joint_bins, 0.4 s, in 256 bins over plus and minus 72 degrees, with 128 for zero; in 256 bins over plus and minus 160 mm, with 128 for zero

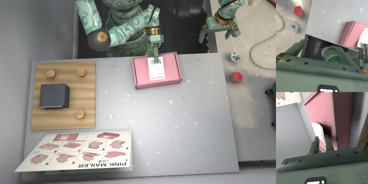R joints 75 18 -108 111 70 -138 -94, 472 -110 99, 74 -35 -58, -52 25 -82, 20. L joints 73 18 -52 77 108 -135 70, 572 128 215, 12 -6 -99, -43 -90 0, 110. Torso joints 378. Base. Camera 778 -416 1086, -21 13 -97, 57 82 -1

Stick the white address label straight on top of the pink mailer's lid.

126 126 129 130 134 119 136 47 128 128 128 128 128 128 128 255 128 128 128 128
